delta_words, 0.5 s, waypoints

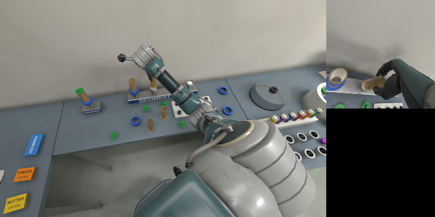R -57 528 540, 6 100 0, 16 -1 99, 27, tips 15 22 124, 24 62 125, 6 65 126, -10 43 56, -22 42 51. Base. Head -38 58. Camera 709, 0 85 53, 100 0 0

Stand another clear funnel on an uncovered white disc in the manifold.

R left 3 down 19 near 1 tipright 1 close 15t501519496i499493498m500489496r500500500l501500501 B500500500
